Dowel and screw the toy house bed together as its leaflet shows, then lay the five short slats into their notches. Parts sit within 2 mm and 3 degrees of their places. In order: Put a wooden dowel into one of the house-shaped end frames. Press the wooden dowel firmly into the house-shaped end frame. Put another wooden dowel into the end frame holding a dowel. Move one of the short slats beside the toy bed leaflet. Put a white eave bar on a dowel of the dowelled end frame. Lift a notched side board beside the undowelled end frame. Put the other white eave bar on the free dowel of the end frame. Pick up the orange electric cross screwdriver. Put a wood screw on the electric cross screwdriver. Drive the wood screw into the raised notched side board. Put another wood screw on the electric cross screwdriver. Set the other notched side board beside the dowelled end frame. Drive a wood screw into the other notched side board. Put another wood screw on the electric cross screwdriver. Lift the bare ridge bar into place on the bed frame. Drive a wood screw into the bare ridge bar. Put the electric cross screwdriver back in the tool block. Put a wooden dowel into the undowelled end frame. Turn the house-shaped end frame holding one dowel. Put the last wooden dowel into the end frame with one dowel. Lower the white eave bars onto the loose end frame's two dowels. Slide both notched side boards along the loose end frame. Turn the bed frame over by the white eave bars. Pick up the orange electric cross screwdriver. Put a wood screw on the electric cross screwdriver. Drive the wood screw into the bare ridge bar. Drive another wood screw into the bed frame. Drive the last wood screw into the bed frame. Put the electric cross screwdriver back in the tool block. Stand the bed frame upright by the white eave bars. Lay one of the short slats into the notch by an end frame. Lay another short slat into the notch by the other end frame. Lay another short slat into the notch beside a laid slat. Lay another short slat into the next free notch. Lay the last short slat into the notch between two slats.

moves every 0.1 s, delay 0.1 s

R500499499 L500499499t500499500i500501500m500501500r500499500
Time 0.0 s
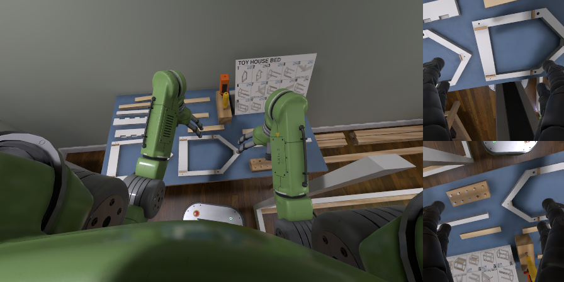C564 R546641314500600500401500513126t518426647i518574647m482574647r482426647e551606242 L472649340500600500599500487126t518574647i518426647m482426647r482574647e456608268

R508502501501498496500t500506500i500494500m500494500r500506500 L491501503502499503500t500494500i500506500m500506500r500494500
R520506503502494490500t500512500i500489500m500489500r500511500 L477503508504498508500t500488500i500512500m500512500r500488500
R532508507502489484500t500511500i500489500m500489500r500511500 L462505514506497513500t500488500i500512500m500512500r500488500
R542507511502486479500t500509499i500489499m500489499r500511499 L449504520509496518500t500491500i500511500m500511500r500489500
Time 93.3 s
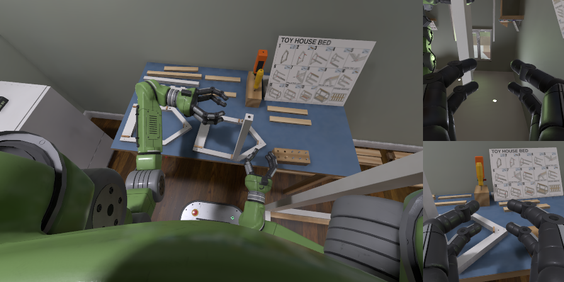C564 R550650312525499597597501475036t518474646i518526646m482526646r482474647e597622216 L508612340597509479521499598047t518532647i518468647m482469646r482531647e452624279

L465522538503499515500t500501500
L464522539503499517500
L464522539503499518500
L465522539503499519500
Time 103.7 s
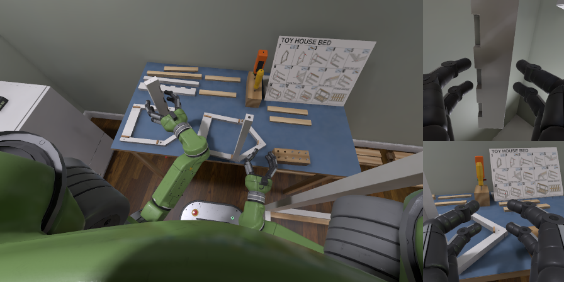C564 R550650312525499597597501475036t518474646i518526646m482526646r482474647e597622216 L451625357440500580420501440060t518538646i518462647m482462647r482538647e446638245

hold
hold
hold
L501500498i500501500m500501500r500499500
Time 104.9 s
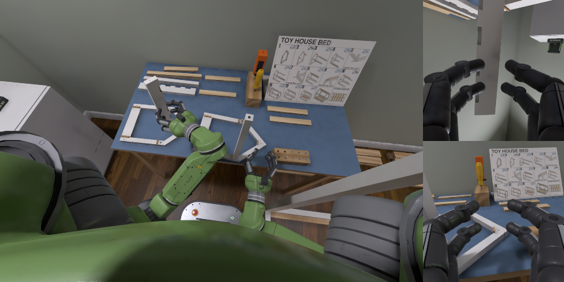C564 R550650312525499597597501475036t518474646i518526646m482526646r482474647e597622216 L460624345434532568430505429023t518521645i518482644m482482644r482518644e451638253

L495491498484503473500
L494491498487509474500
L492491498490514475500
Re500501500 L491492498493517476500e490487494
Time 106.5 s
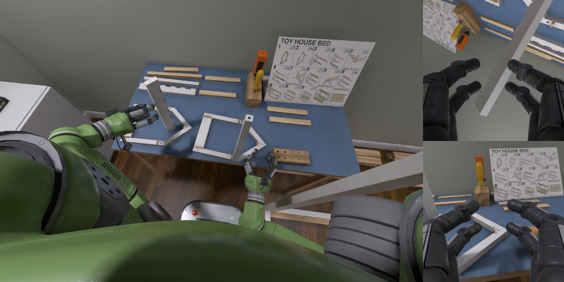C564 R550651312525499597597501475036t518474646i518526646m482526646r482474647e597622216 L444619342561536571422542546036t518526647i518474647m482474647r482526647e455637254

L481503502521518511500
L482500505520518512500
L485493512518516512500
L491488518515513511500
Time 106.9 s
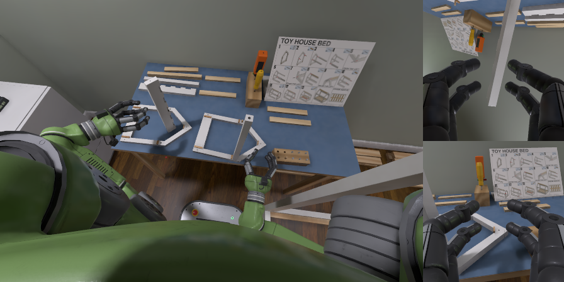C564 R550651312525499597597501475036t518474646i518526646m482526646r482474647e597622216 L438619343572527563432514572036t518526647i518474647m482474647r482526647e448637260

L504492520509508507500
L515499518503503503500
L513502510
hold
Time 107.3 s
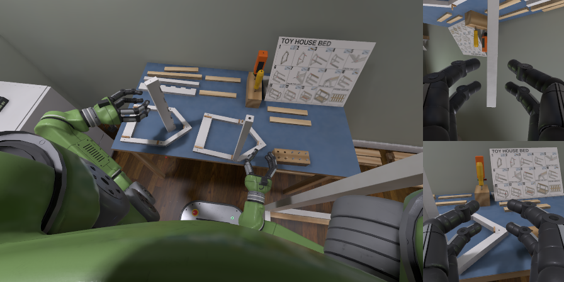C564 R551651312525499597597501475036t518474646i518526646m482526646r482474647e597622216 L440617351577527558440500580036t518526647i518474647m482474647r482526647e441635267

hold
hold
L507502505501500499500
L515504510
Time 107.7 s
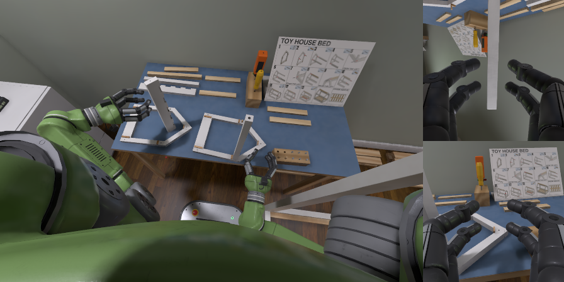C564 R551651312525499597597501475036t518474646i518526646m482526646r482474647e597622216 L441617351576527559439500579036t518526647i518474647m482474647r482526647e441636267

L518504511
L516504510
L513503508
L510503506
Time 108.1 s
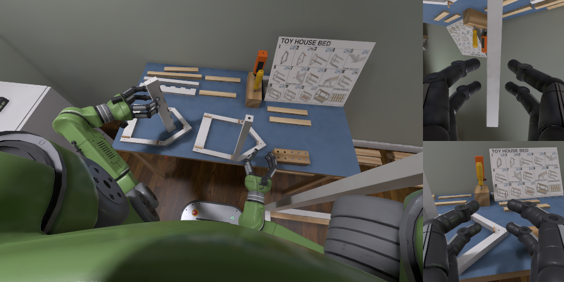C564 R550651312525499597597501475036t518474646i518526646m482526646r482474647e597622216 L448619357577526559439500580036t518526647i518474647m482474647r482526647e444636266

L505501504
L501500501
hold
Lt500497500i500503500m500503500r500497500
Lt500495500i500505500m500505500r500495500
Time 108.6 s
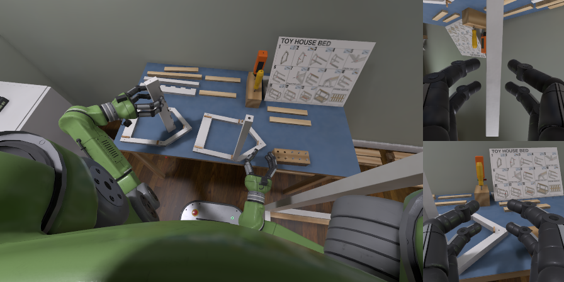C564 R551651312525499597597501475036t518474646i518526646m482526646r482474647e597622216 L450620358577526559439500579035t518526647i518474647m482474647r482525647e445637266

Lm500505500r500495500
Lt500495500i500505500m500505500r500495500
Lt500495500i500505500m500505500r500495500
Lt500495500i500505500m500505500r500495500
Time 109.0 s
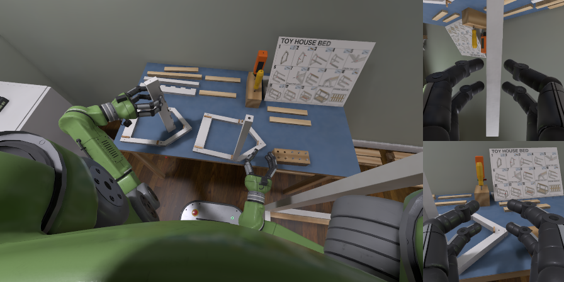C564 R550651312525499597597501475036t518474646i518526646m482526646r482474647e597622216 L450620358577526559439500579023t518519647i518480647m482480647r482519647e445637266

Lt500495500i500505500m500505500r500495500
Lt500495500i500505500m500505500r500495500
Lt500495500i500505500m500505500r500494500
Lt500493497i500511496m500511496r500489496
Lt500477488i500533481m500534481r500467481
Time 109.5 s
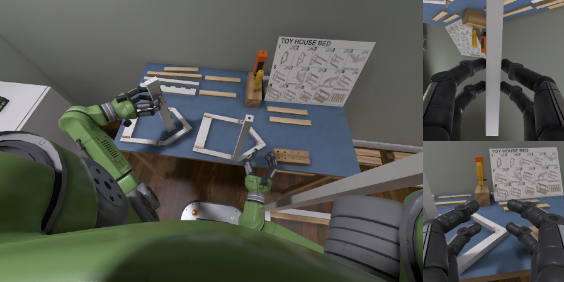C564 R551651312525499597597501475036t518474646i518526646m482526646r482474647e597622216 L450620358577526559439500579014t518514647i518485647m482485647r482514647e445637266

Lt500465475i500549461m500549461r500452461
Lt500462472i500552455m500552455r500449455
Li500551456r500450456
Lt501464474r500451458
hold
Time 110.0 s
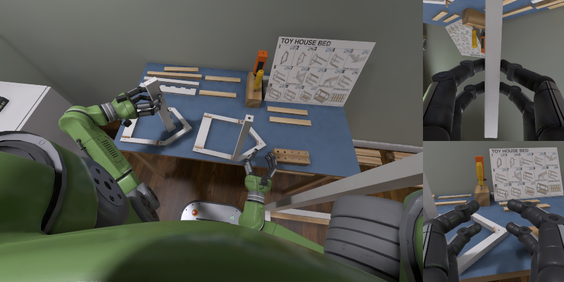C564 R550651312525499597597501475036t518474646i518526646m482526646r482474647e597622216 L450620358577526559439500579011t518512645i518485646m482486646r482512645e445637266

hold
hold
R501492496500506505500 L500488499
R503484491499512511500 L500475499
R503480489497517516500 L500467499
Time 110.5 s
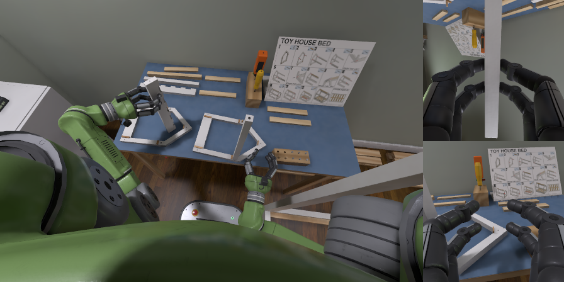C564 R551650311528500596596504472036t518474646i518526646m482526646r482474647e598623218 L450618358577526559439500579011t519512645i518485646m482486646r482512645e444636267

R503478489497521519500 L500465499
R502477488497523520500 L500466499
R502475488497524521500 L500471499
R504469490500521520500 L500483499
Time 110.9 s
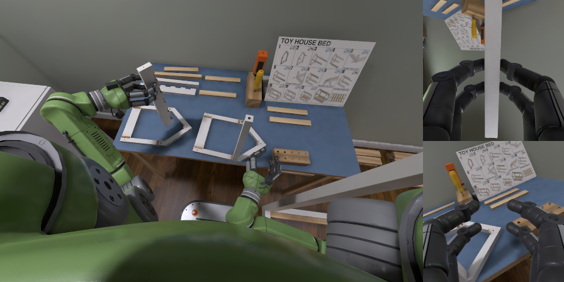C564 R553641306551514585581526447036t518474646i518526646m482526646r482474647e593627227 L450604358577526559439500579010t519512645i518485646m482486646r482512645e440633272

R506461493504517518500
R507451500511510515500
R508443507517504511500
R508440509520502509500
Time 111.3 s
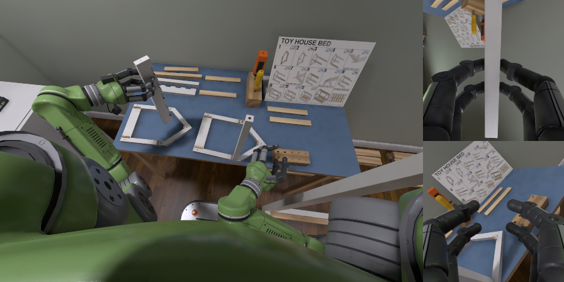C564 R555625304564526573556549433036t518474646i518526646m482526646r482474647e583632228 L450600358577526559439500579010t519512645i518485646m482486646r482512645e439632274

R507440509520501508500
R507440510521500508500
R506439511522499508500
R505439510524498509500
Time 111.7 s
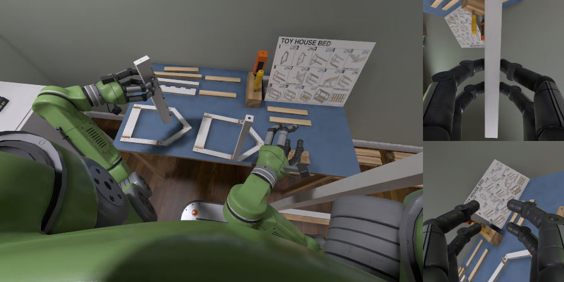C564 R559596309562512577545576452036t518474646i518526646m482526646r482474647e573633229 L450600358577526559439500579010t519512645i518485646m482486646r482512645e439632274

R505439510526498510500
R505440510527497510500
R504440510528495510500
R502440510530494511500 Lt499465475i500552455m500551455r500451459
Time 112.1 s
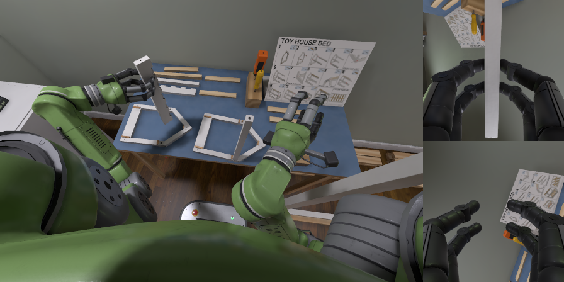C564 R561573314560495580534592480036t518474646i518526646m482526646r482474647e564633232 L450600358577526559439500579010t519512645i518485646m482486646r482512645e439632274

R501442510530493511500
R501444509529491511500
R501446509529490511500
R500448508528488510500
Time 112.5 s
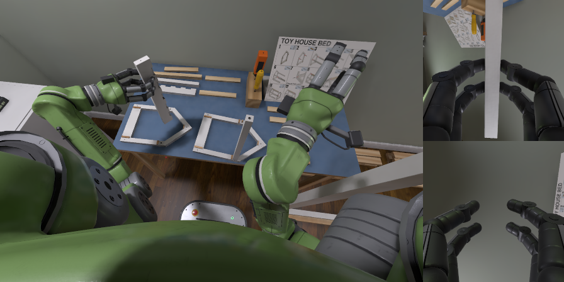C564 R561548318555472578517596523036t518474646i518526646m482526646r482474647e552633242 L450600358577526559439500579011t518512645i518486646m482486646r482512645e439632274

R499450508528487510500
R499452507527485510500
R498454506526483509500
R498456505525481508500
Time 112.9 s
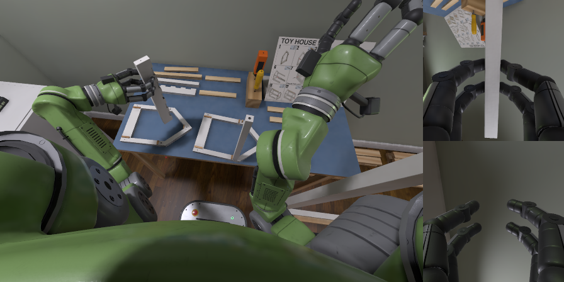C564 R561525322548450572494580560036t518474646i518526646m482526646r482474647e544629255 L450600358577526559439500579011t518512645i518486646m482486646r482512645e439632274

R497459505523479508500
R497463503520477508500
R497467502518475507500
R496471500516473506500
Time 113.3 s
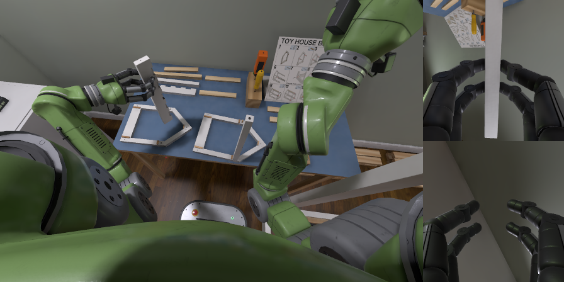C564 R560507325536432565465554576036t518474646i518526646m482526646r482474647e543624267 L450600358577526559439500579011t518512645i518486646m482486646r482512645e439632274

R496476498513472506500
R497483495509470506500
R497489494505469505500
R498496491502469505500
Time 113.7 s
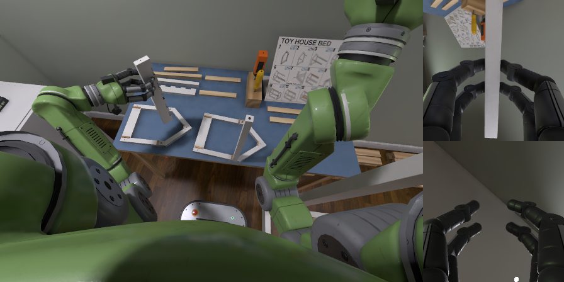C564 R557497324517423561431535563036t518474646i518526646m482526646r482474647e548620271 L450600358577526559439500579011t518512645i518486646m482486646r482512645e439632274

R500503488499470505500
R501511485495471505500
R501517483493471505500
R502526480491471506500
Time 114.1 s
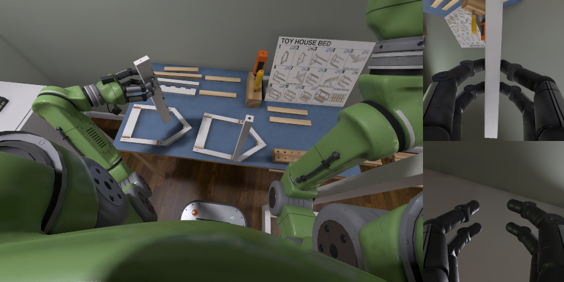C564 R556498320495424565408529526036t518474646i518526646m482526646r482474647e556621264 L450600358577526559439500579011t518512645i518486646m482486646r482512645e439632274

R504534476488472506500
R506542473486474506500
R508548471486476505500
R510552470487479505500
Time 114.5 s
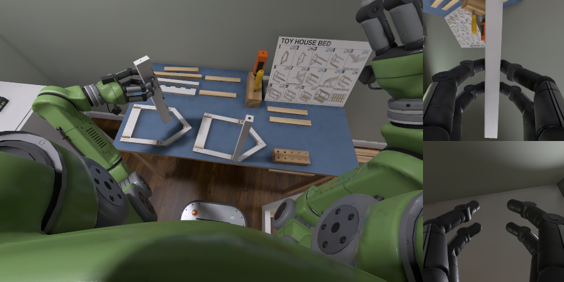C564 R557515310472436571404518478036t518474646i518526646m482526646r482474647e558630247 L450600358577526559439500579011t518512645i518486646m482486646r482512645e438632274

R511552470488482504500
R510549471490486503500
R510545474491488502500
R510540478493490502500
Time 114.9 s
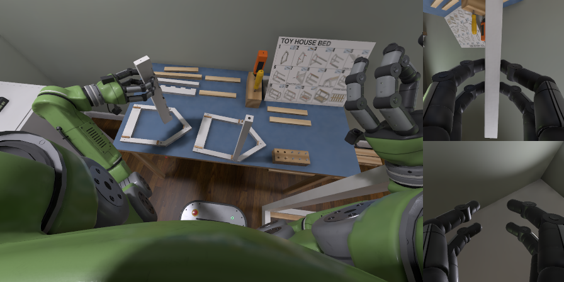C564 R561535299460445573410506456036t518474646i518526646m482526646r482474647e545634240 L450600358577526559439500579011t518512645i518486646m482486646r482512645e438632274

R510533483495493501500
R507520490497496500500
hold
hold
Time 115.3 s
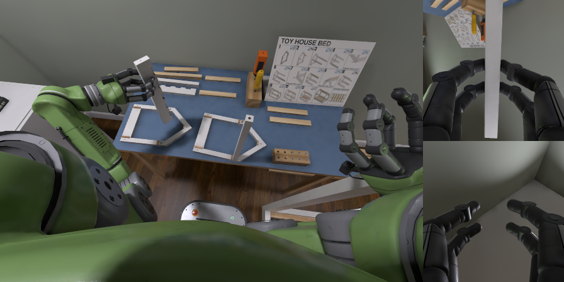C564 R564549291455449573415500448036t518474646i518526646m482526646r482474647e539635241 L450600358577526559439500579011t518512645i518486646m482486646r482512645e438632274

hold
hold
hold
R501501499
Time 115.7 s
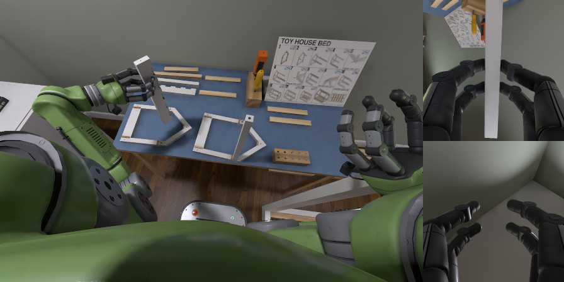C564 R564549291454450573415500447036t518474646i518526646m482526646r482474647e539636241 L450600358577526559439500579011t518512645i518486646m482486646r482512645e439632274

R502501499 L501498498
hold
Lt501465476i500552454m500552454r500451460
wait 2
B501502500
